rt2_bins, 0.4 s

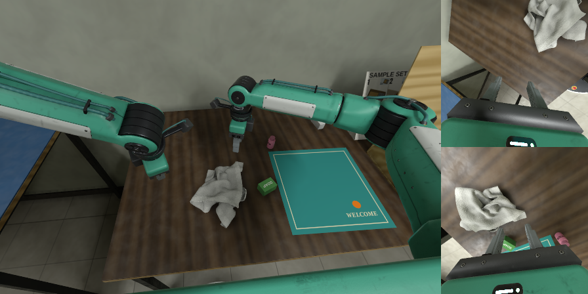R 610 -117 152, -8 2 -100, 93 -35 -8, 47. L 472 134 243, 30 13 -94, -89 -33 -33, 57. Base. Head -6 49. Camera 134 -8 688, 65 -7 -75, -10 -100 0

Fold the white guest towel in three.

0 133 107 88 131 128 171 161 113 71 103 158 117 76 141 128 128 128 128 128
